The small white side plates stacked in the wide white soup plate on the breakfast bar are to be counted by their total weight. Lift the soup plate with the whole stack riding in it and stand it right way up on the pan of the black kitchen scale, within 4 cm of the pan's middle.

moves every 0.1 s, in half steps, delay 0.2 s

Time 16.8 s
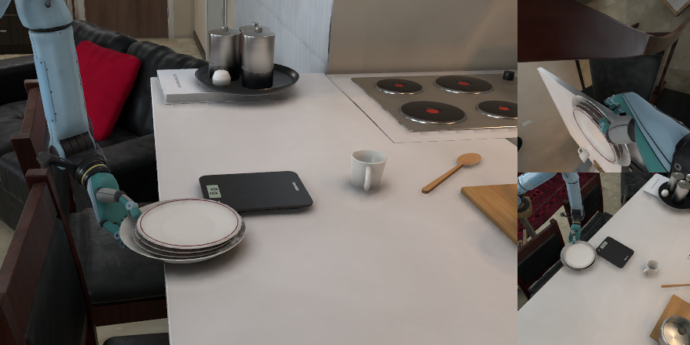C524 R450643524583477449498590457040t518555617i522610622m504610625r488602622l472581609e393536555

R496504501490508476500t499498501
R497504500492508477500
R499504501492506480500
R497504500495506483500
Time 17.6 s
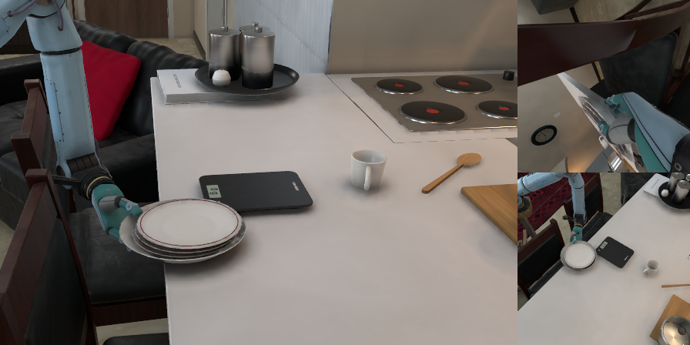C524 R449643525572455446514585449044t516551619i522610622m504610625r488602622l472581609e395549566

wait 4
R494500500t501502499
Rt502503498
Rt502502498
Rt503501498
hold
Rt503503498
Rt494503498i499495502m500495500r500496500l500496500
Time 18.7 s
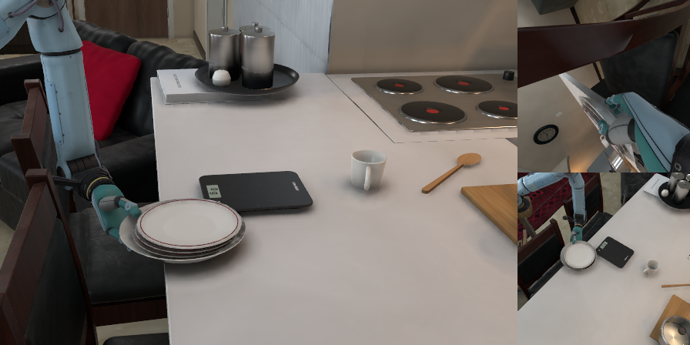C524 R449643525571455446514585449043t519552618i522610622m504610625r488602622l472581609e395550567

Rt491502499i499493502m500487501r500490501l499487501
Rt496515492i500495501m500488501r500490501l499487500
R497502500t502519490i500497501m500490500r500492500l500489500
Rt506517491i500495501m500491500r500493499l501489499
Rt507515492m500489500r499492499l501488498
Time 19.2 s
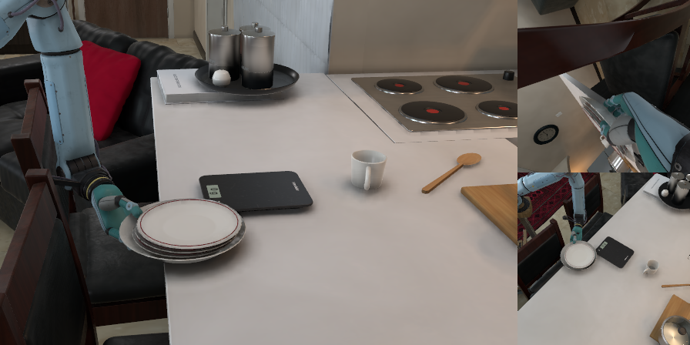C524 R449643525571455446514585448033t513553617i521603624m504600626r488594622l471571610e395549566

Rt507512493i500497500r499490499l502488498
Ri500496501m500491500r500489499l503491498
R499498499499500496500i500494501m500493500r501488499l504494499
R499498499i500493501m500495500r501489500l504495500
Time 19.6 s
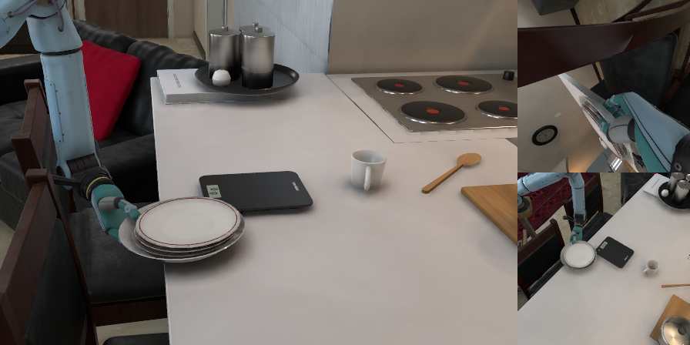C524 R449644525572456446513585449028t518556617i521601625m504597626r487588621l471562609e395549566

hold
Rr501501501l500503500
Rt501514491l499504500
Rt500514491r501501501l498505500
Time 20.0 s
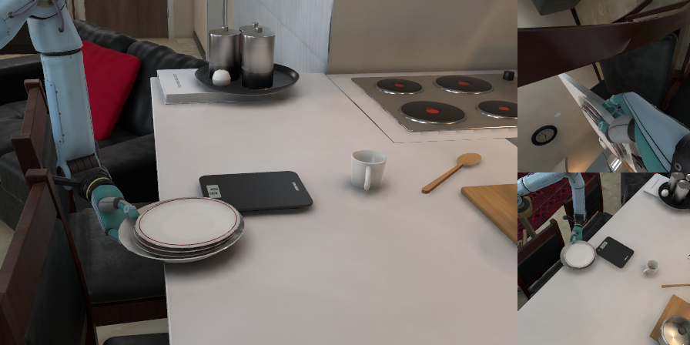C524 R449644525572456446513585448027t520555618i522599625m504596625r487587621l472561609e395550566

Rl498505500
Rm500494500r501497500l499502500
R499496499t500513491r500495500l501498500
R499492499
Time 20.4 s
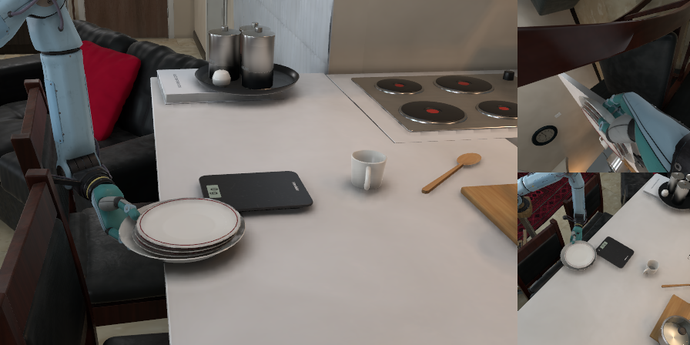C524 R449644525572456446513585449027t519556617i522599625m504597625r488590622l470567609e395549566

R500486500
R500478500t502513491r500497500l502497500
R503476500r500494500l504494499
R501474499r501491500l505492499e506496492
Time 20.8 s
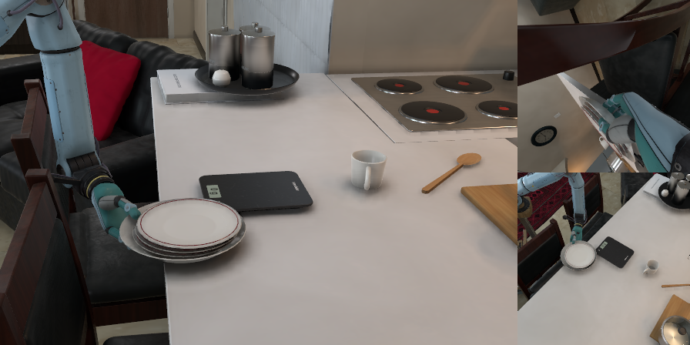C524 R449643525572457446513585449028t518556617i521600625m504598625r487591621l470567610e394548566

Rm500492501r501487500l505491498
Rl505490498
R500486497496500490500r501487500l504489497
hold
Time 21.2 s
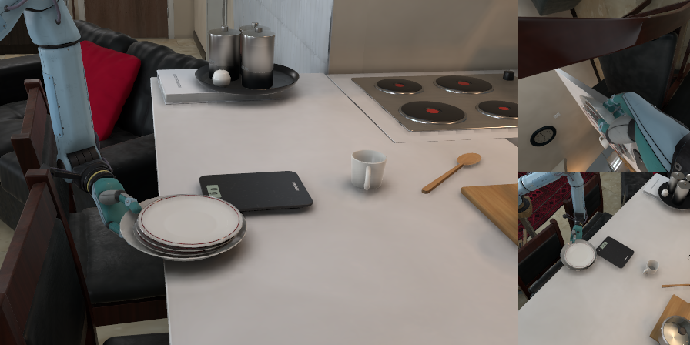C524 R450640525572458446512585449029t519555618i521600624m504598625r487590621l472565609e394545564

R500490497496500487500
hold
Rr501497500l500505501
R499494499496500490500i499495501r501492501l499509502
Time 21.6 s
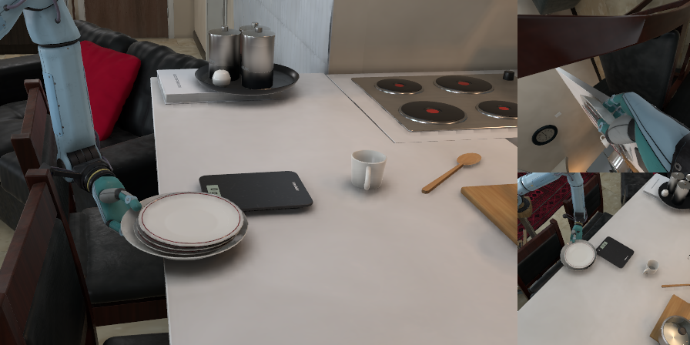C524 R450640525572456446513585449032t519553619i522600625m504600625r487592621l473558607e394545564

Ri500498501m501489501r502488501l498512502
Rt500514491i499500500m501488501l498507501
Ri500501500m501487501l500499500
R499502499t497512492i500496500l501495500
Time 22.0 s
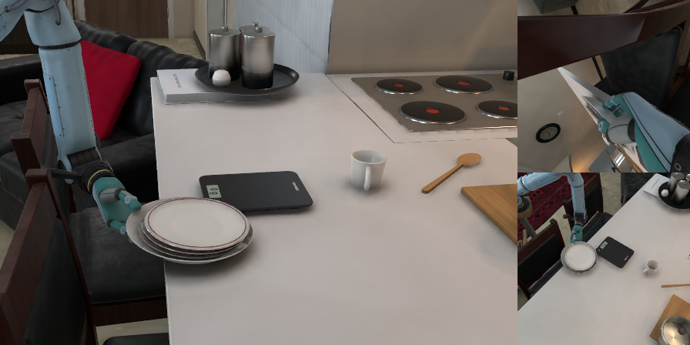C524 R450639525570454446516584448028t521555617i521597626m504601625r487594621l471569610e394546565

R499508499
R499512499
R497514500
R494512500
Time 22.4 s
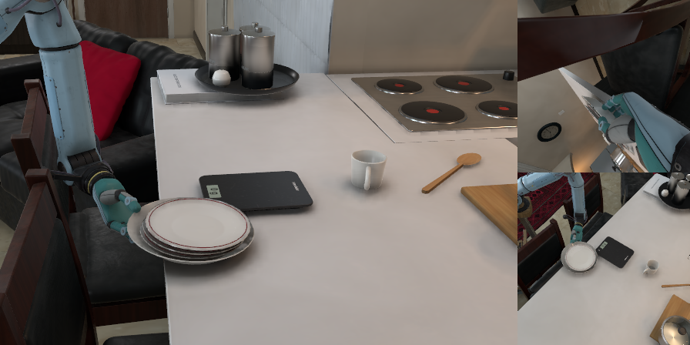C524 R450640525570453446516584448025t520557616i521594626m504600625r487593622l472564610e394547565

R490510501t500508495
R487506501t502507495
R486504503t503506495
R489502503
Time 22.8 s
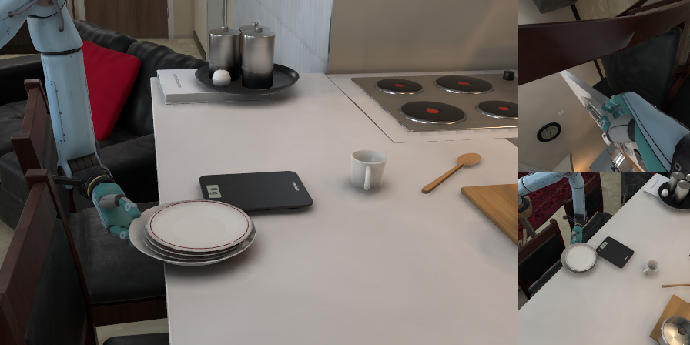C524 R449642525570453447516584448019t518561614i521593626m504597626r488590622l472564610e395550567

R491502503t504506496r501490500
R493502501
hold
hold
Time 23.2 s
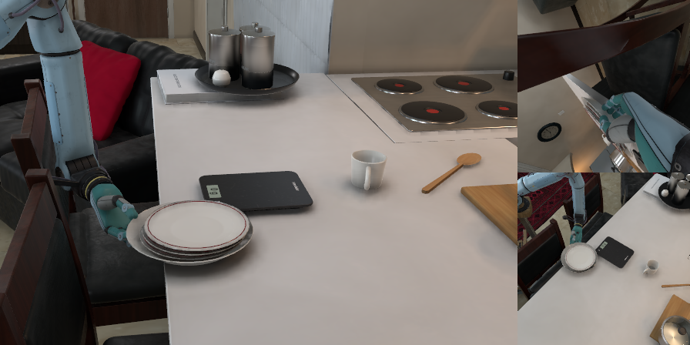C524 R448643525570453447516583447018t520560614i521593626m505593626r489588622l472564610e394550567

hold
Rt496486508i500504500m500506500r500505500l500505500
Rt493476510m500510500r500508500
Rt492476510r500511499
R497504500503500506500t498495502m500501500r500503500
